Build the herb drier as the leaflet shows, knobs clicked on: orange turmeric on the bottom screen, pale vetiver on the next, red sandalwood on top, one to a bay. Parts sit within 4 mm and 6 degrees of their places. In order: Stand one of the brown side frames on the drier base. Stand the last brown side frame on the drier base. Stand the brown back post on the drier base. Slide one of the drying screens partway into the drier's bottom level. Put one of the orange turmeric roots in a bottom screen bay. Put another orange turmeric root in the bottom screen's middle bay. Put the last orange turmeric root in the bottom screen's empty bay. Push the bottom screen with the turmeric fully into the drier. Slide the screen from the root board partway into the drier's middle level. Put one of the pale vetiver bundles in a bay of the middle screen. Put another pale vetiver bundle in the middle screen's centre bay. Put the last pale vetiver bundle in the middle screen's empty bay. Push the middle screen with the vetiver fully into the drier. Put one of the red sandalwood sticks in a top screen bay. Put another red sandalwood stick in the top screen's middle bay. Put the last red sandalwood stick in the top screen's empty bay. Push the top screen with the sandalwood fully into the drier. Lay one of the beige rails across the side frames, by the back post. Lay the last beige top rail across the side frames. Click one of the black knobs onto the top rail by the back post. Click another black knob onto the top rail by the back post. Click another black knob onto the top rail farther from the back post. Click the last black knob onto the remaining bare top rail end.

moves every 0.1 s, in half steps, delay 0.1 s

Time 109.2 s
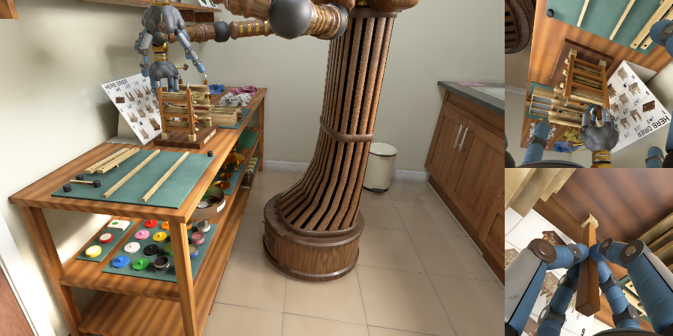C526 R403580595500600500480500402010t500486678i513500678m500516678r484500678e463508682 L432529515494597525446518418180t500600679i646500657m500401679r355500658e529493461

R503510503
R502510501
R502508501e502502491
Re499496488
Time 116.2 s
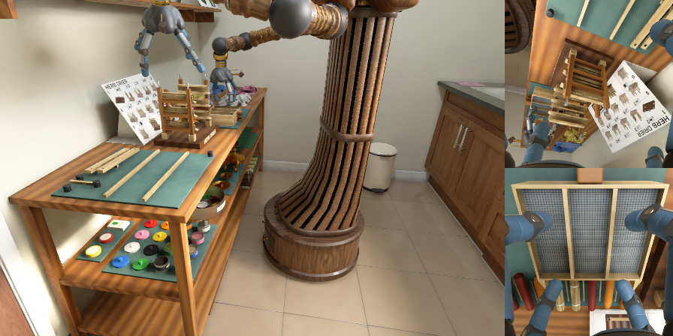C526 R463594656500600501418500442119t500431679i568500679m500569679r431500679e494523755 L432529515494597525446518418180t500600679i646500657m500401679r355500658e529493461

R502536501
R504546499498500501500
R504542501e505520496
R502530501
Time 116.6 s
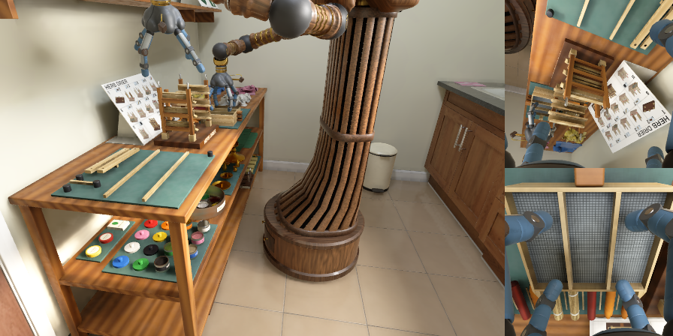C526 R463602656500600500418500442119t500431679i568500679m500569679r431500679e495528755 L432529515494597525446518418180t500600679i646500657m500401679r355500658e529493461

R502516501
hold
hold
Rt500505500i495500500m500495500r505500500
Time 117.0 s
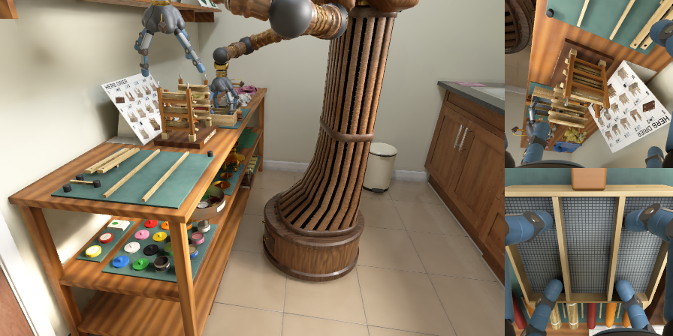C526 R463606656500600500418500442119t500431679i568500679m500569679r431500679e496530755 L432529515494597525446518418180t500600679i646500657m500401679r355500658e529493461

hold
Rt500505500i495500500m500495500
Rt500505500i495500500m500495500r505500500
Rt500505500i495500500m500495500r505500500
Rt500505500i495500500m500495500r505500500
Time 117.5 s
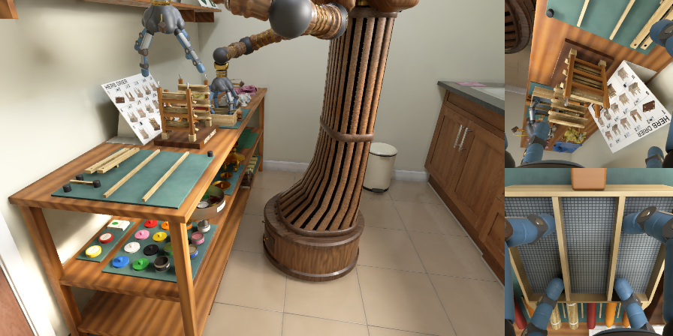C526 R463606656500600500418500442108t500437679i563500679m500564679r436500679e496530755 L432529515494597525446518418180t500600679i646500657m500401679r355500658e529493461

Rt500500499i499500500m500495500r505500500
Rt500502499i497500499m500497499r503500499
Rt500508498i490499498m499491498r509500498
Rt500513498i483499497m499484497r516501497
Rt500515497i481499496m499482496r518501496
Rt500513497
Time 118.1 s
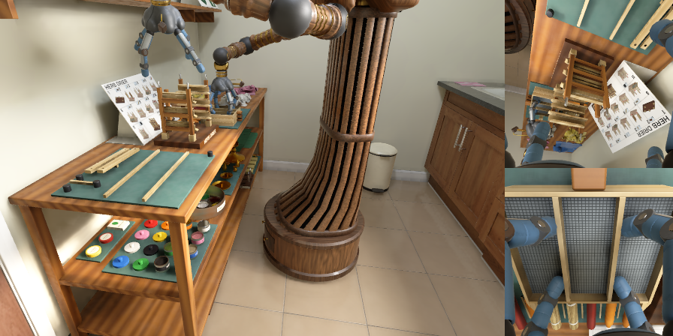C526 R463606656500600500418500442099t500440678i559501678m501559678r441499678e496530755 L432529515494597525446518418180t500600679i646500657m500401679r355500658e529493461

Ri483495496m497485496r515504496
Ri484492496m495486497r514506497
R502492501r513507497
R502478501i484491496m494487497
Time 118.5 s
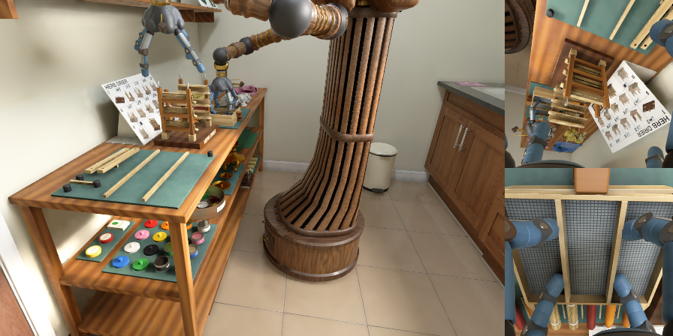C526 R463606656500600500418500442094t500443678i557504678m503556678r444496678e496530755 L432529515494597525446518418180t500600679i646500657m500401679r355500658e529493461

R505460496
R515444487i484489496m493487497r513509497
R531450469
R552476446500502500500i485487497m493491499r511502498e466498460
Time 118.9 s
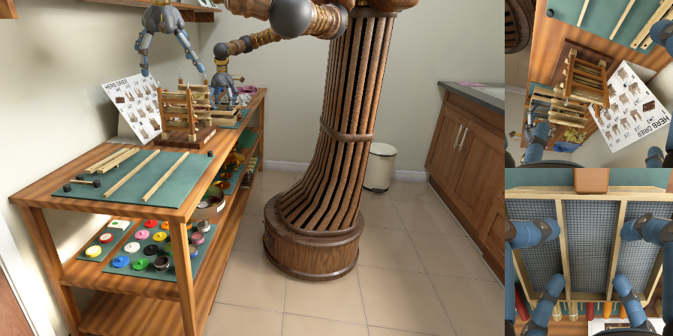C526 R464598654500600500418500442091t500443678i557504678m503554677r446498677e494527754 L432529515494597525446518418180t500600679i646500657m500401679r355500658e529493461

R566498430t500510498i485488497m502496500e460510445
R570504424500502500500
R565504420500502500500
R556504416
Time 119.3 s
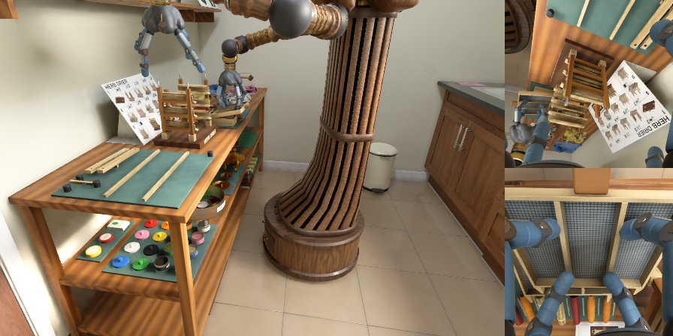C526 R477596640499600500417500443081t500443678i557504678m499543676r457500675e486528744 L432529515494597525446518418180t500600679i646500657m500401679r355500658e529493461

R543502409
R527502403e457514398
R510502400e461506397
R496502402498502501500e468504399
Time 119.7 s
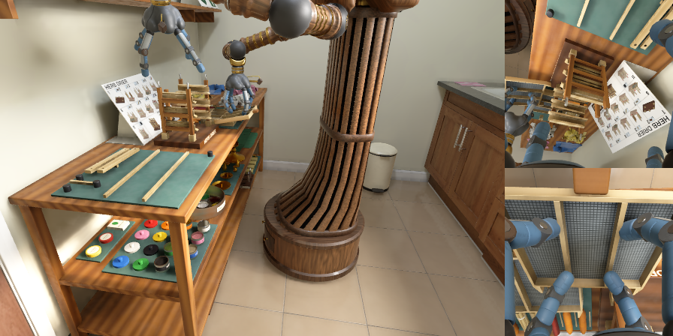C526 R486597619500600500417500444081t500442678i557504678m500543676r457500675e477533722 L432529515494597525446518418180t500600679i646500657m500401679r355500658e529493461

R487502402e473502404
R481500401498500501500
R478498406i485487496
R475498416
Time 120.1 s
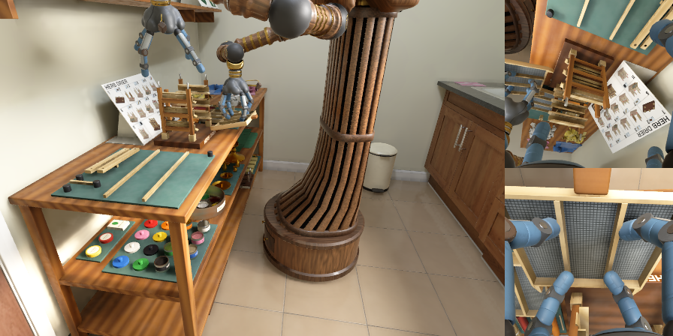C526 R483598597500600501417501445081t500442678i556504678m500543676r457500675e470533699 L432529515494597525446518418180t500600679i646500657m500401679r355500658e529493461

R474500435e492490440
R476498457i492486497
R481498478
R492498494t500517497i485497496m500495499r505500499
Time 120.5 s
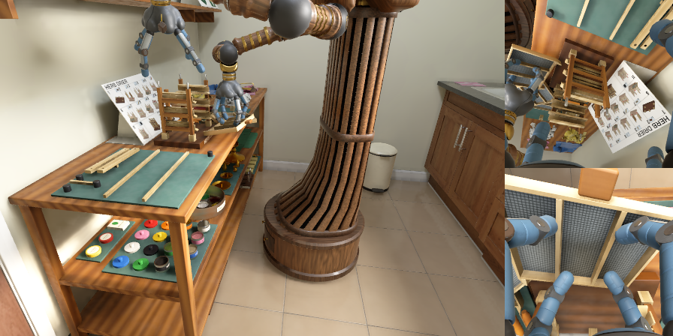C526 R478598582500600501417501445083t500440679i552503678m500543676r457500675e468532685 L432529515494597525446518418180t500600679i646500657m500401679r355500658e528493461

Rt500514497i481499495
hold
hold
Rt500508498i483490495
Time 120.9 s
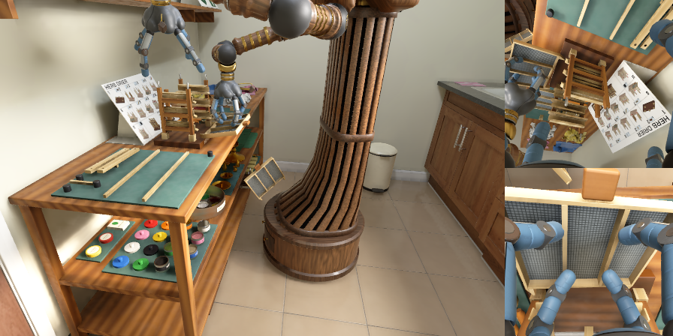C526 R476598581500600500417500445071t500448678i552509678m500538675r462500674e468532685 L432529515494597525446518418180t500600679i646500657m500401679r355500658e529493461

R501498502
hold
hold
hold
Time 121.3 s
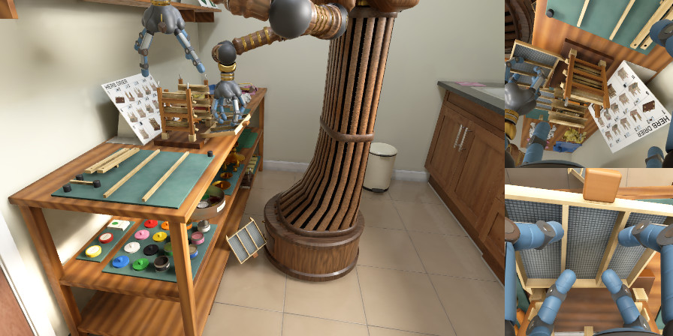C526 R476598581500600500417500444071t500447678i551510678m500538675r462500674e468532685 L432529515494597525446518418180t500600679i646500657m500401679r355500658e529493461

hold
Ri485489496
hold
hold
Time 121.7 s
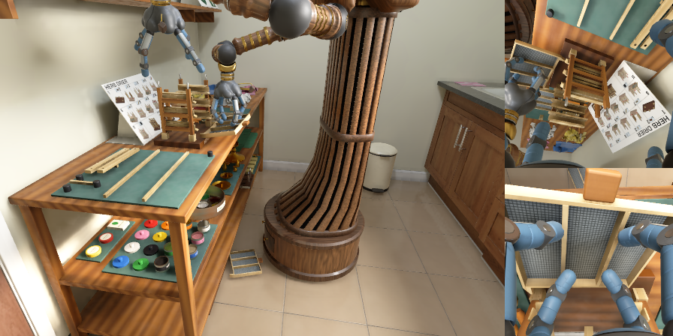C526 R476598581500600500417500444071t500447678i551510678m500538675r462500674e468532685 L432529515494597525446518418180t500600679i646500657m500401679r355500658e529493461

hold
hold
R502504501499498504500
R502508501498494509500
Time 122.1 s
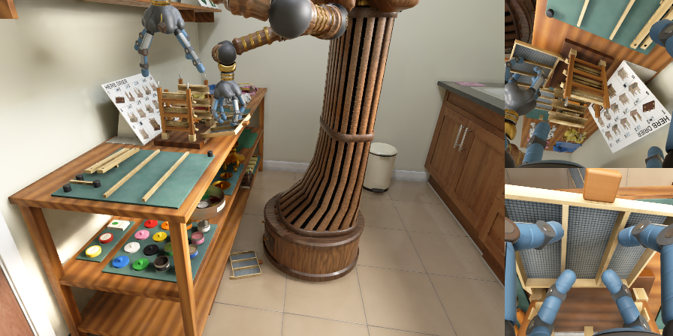C526 R476598581499600500417499444071t500447678i551509678m500538675r462500674e468532685 L432529515494597525446518418180t500600679i646500657m500401679r355500658e529493461

R501514504495492514500
R501520504495490518500t501510498i485488495
R501520504495488520500
R501520504495488520500
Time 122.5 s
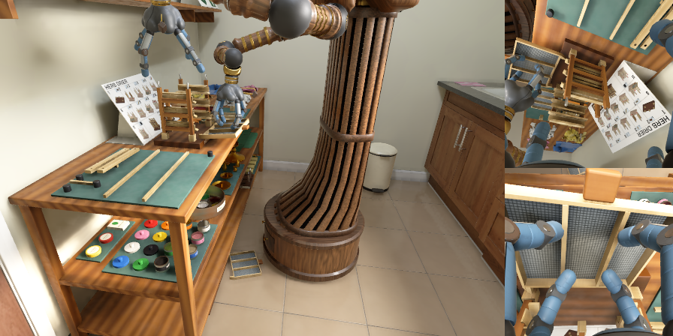C526 R476602581488599497422488439072t500447678i551509678m500538675r462500674e468532686 L432529515494597525446518418180t500600679i646500657m500401679r355500658e529493461

R503522503495490520500
R503520503498492521500
R505518503500494521500
R509518502501496520500e499496480
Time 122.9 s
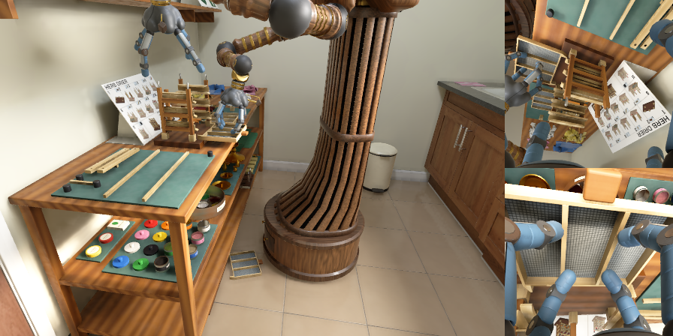C526 R475607581471595493430474434072t500447678i551509678m500538675r462500674e469533686 L432529515494597525446518418180t500600679i646500657m500401679r355500658e529493461

R509516502503498520500e499496473
R509514502503500518500e500500471
R509514502502500516500
R506512500502500514500
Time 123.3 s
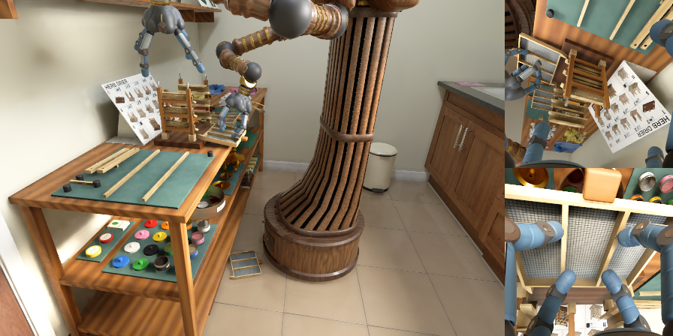C526 R476611581460591495434467432071t500447678i551509678m500538675r462500674e469533682 L432529515494597525446518418180t500600679i646500657m500401679r355500658e529493461

R504508501501500512500
R504506501501500512500
R504502501t501511497i484487495
hold
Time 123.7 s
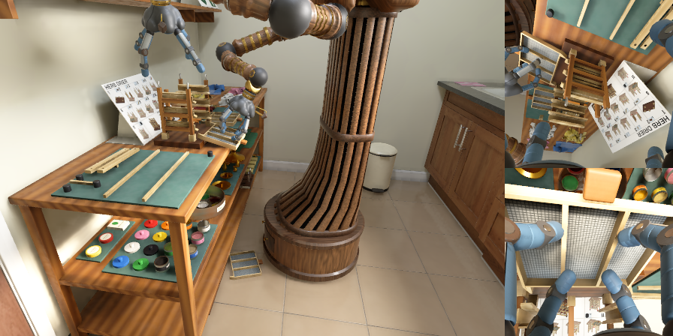C526 R477613581451587496438462432071t500447678i551509678m500538675r462500674e469534678 L432529515494597525446518418180t500600679i646500657m500401679r355500658e528493461

hold
Rt500505499i492496498
Rt500499500i500500499
R502500501i501500500m500501500r499500500
Rt500498500i502499500m500502500r498500500
Rt500498500i502499500m500503500r497500500
Rt500497500i503499500m500504500r496500500
Rt500491500i510496501m500516502r484500503
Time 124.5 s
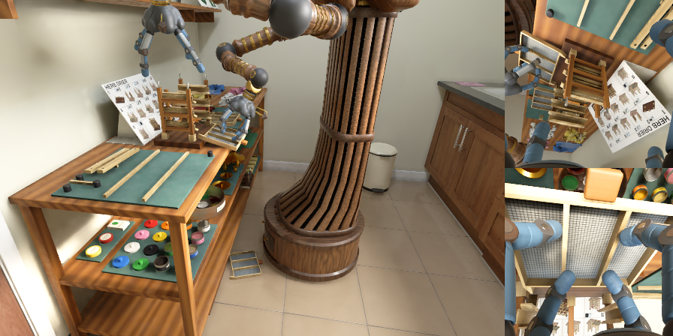C526 R477613581451587496437462432076t500445678i553510677m500540675r460500674e469534677 L432529515494597525446518418180t500600679i646500657m500401679r355500658e528493461

Rt500486500i518495501m500524503r477500504
Ri522494501m500524504r476500504
Rt500494500i514493500m500516502r484500502
Ri502495500m500508501r491500501
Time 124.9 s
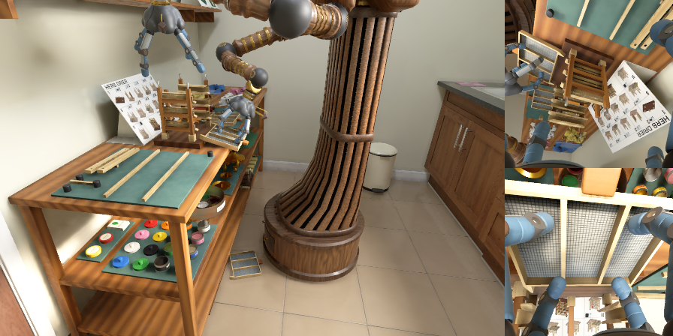C526 R477613581452587496437462432111t500432678i571504679m500563678r437500678e469534677 L432529515494597525446518418180t500600679i646500657m500401679r355500658e528493461

Rt500498501i496497500m500504500r496500500
hold
R501498502i497500500
R501496502500500500500
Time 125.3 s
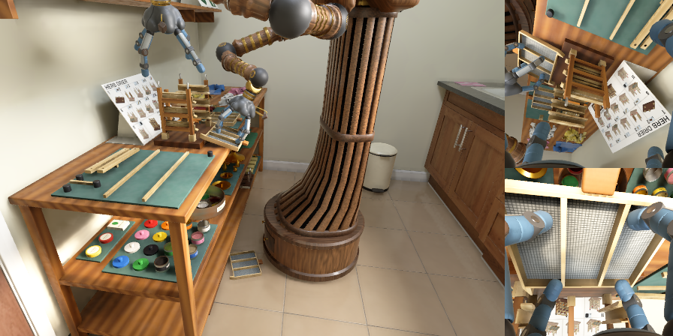C526 R477613581452587496437462432118t500431679i570500679m500568679r432500679e469534677 L432529515494597525446518418180t500600679i646500657m500401679r355500658e528493461

R499490502500502500500
R497488503501504496500
R497490503500506492500t500501500
R494494502501510487500
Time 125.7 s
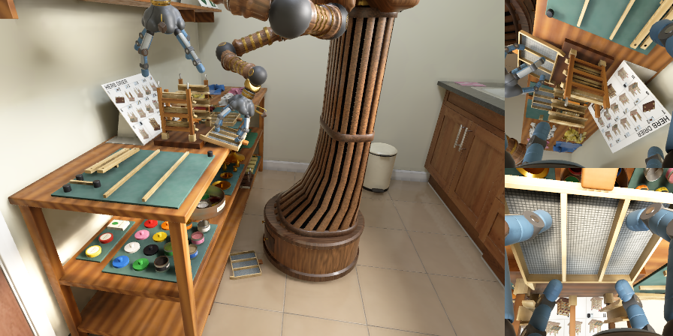C526 R476611581454589497435464433119t500430679i569500679m500569679r431500679e469534677 L432529515494597525446518418180t500600679i646500657m500401679r355500658e528493461

R494496502501512481500e502504506
R492496500500514479500
R492496502500514479500
R494496502502512483500
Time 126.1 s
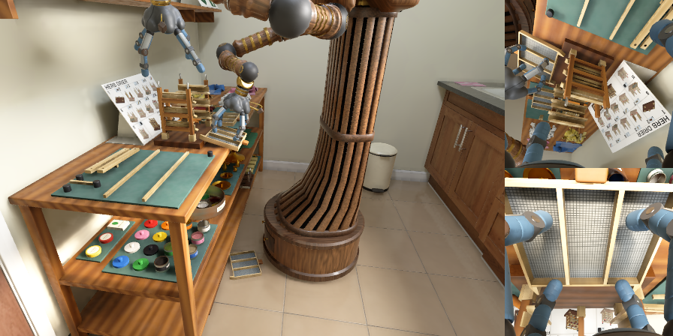C526 R475611581467594502424474440118t500431679i569500679m500569679r431500679e469535679 L432529515494597525446518418180t500600679i646500657m500401679r355500658e528493461

R496496501501508487500
hold
R501500504499502498500
hold
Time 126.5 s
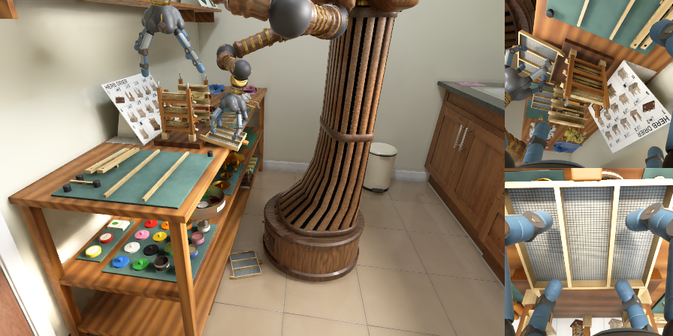C526 R474610581475597504419481444118t500431679i569500679m500569679r431500679e470536680 L432529515494597525446518418180t500600679i646500657m500401679r355500658e529493461

R501498502
hold
hold
R502506501
R502512501500498500500
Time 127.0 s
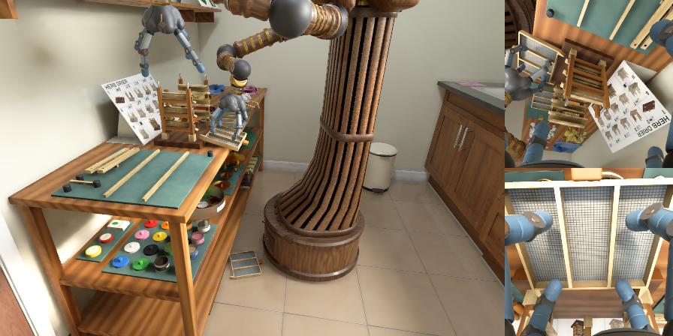C526 R474611581475597504419481444118t500431679i569500679m500569679r431500679e470537680 L432529515494597525446518418180t500600679i646500657m500401679r355500658e529493461

R502516501
R501516502500498500500e501500496
R502516501
R502512501500498500500
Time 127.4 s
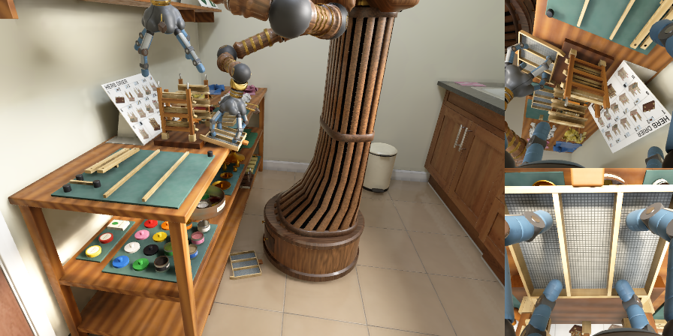C526 R474614581475597504420481443118t500431679i569500679m500569679r431500679e470537680 L432529515494597525446518418180t500600679i646500657m500401679r355500658e529493461

R502508501
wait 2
Rt500503499i497500500m500497500r503500500
Rt500505499i495500500m500495500r505500500
Rt500505500
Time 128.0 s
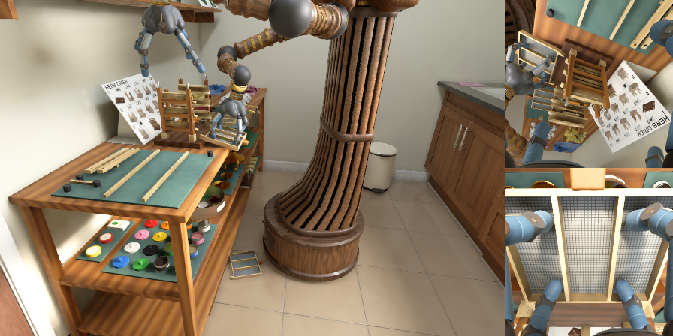C526 R474616581475597504421482442114t500433679i567500679m500567679r433500679e471538680 L432529515494597525446518418180t500600679i646500657m500401679r355500658e529493461

Rt500505500i495500500m500495500r505500500
Rt500505500i495500500m500495500r505500500
Rt500505500i495500500m500495500r505500500
Rt500505500i495500500m500495500r505500500
Rt500502500i497500500m500497500r503500500
Rt500506498i491499498m500490498r509500498
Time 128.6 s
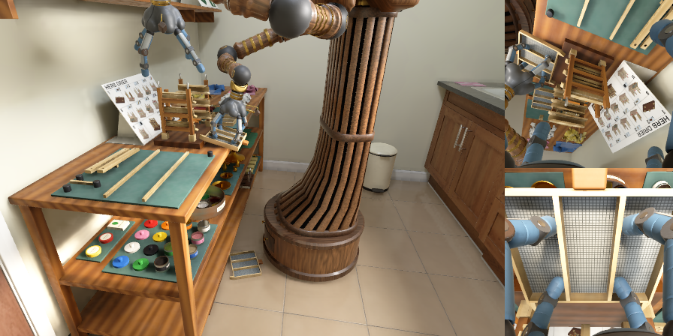C526 R474616581475597504421482442102t500439679i561501679m500561679r439500679e471538680 L432529515494597525446518418180t500600679i646500657m500401679r355500658e529493461

Rt500511498i484499497m499483497r516501497
Rt500513497i481499496m499481496r518501496
Rm498484497
Ri484496497m496485497r515504497
Ri485493497r513506497
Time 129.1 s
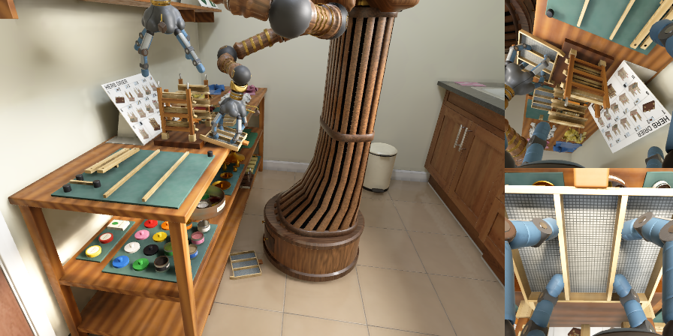C526 R474616581475597504421482442095t500442678i557504678m503557678r443497678e471538680 L432529515494597525446518418180t500600679i646500657m500401679r355500658e529493461

Ri486492497m494486497r513507497
hold
Ri486491497r513508497
hold
Ri485490497m493486497
hold
Ri485489497m492486497r513509497
hold
Ri485488496m491486497r513510497
R502496501
R505486503501500496500
R509474502499502490500i485487496m490486496r513511497
R511460501498502484500
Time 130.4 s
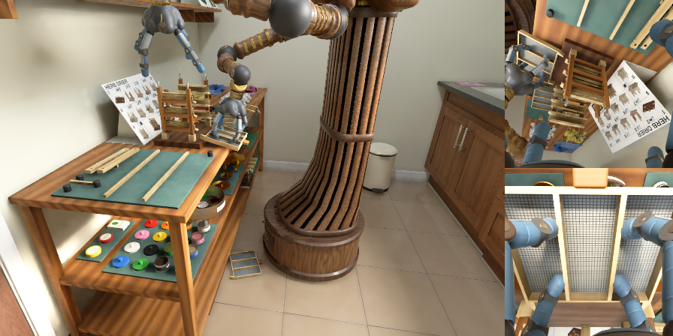C526 R474615581476597504420483442095t500442678i558503678m503557678r443497678e470538680 L432529515494597525446518418180t500600679i646500657m500401679r355500658e529493461

R509448502497502480500
R505442503494502479500m489486496r513512497e494486516
R501444504494500479500e494484514
R499456502497500482500e494486510
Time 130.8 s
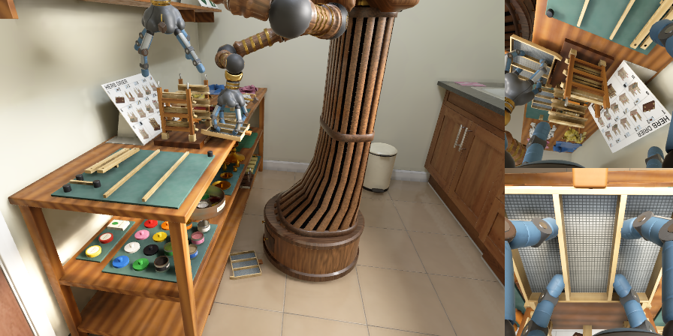C526 R476605581490599501418492444095t500442678i558502678m503557678r443497678e470536683 L432529515494597525446518418180t500600679i646500657m500401679r355500658e529493461

R499470502499500488500m488486496e499494502
R501484502
R502494501499500498500
hold
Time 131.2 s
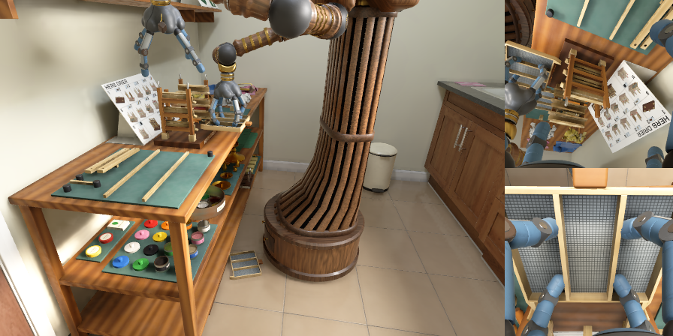C526 R476598581499600500417499444095t500442678i558503678m503557678r443498678e469534685 L432529515494597525446518418180t500600679i646500657m500401679r355500658e529493461

hold
R488498503
R475498507
R465498510
